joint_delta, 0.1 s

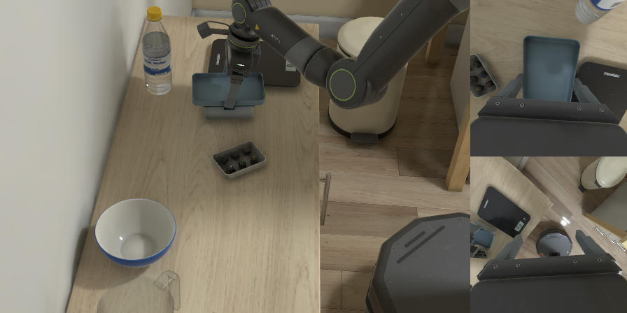R joints 56 -18 63 -6 -116 24, 599 25 277, 0 0 -100, 0 -100 0, 110. L joints 17 21 79 11 -89 52, 526 396 64, 13 17 -98, 78 -62 0, 99. Torso joints 793. Camera -496 1286 1172, 53 -48 -70, -65 -76 2

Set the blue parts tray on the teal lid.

L501499491499508498511
